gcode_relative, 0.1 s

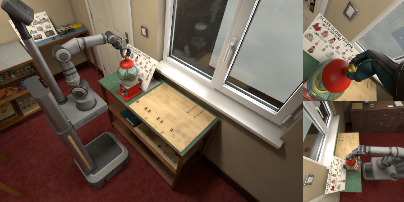R 458 -1 1185, -2 1 -100, 100 -8 -2, 21, tips 12 24 104, 20 57 106, 5 57 105. Base. Camera -182 -959 1920, 47 49 -74, 73 -69 0

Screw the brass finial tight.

G91 G1 X0.4 Y1.1 Z-1.0 A0.2 B-0.1 C-12.0 S5.8
